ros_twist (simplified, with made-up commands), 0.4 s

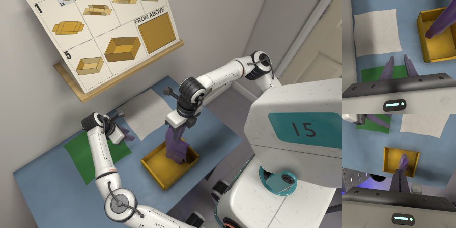R 401 42 244, 2 17 -99, -9 -98 -17, 2. L 613 132 101, -5 -43 -90, -99 11 0, 35. Base. Camera 183 332 969, 36 -41 -84, -73 -69 2

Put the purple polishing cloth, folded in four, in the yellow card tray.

right_twist: {linear: {x: 0.007, y: 0.069, z: -0.023}, angular: {x: 0.00, y: 0.00, z: 0.00}}
right_gripper: {position: 0.000}
left_twist: {linear: {x: 0.000, y: 0.000, z: 0.000}, angular: {x: 0.00, y: 0.00, z: 0.00}}
left_gripper: {position: 0.035}
cmd_vel: {linear: {x: 0.000, y: 0.000}, angular: {z: 0.000}}
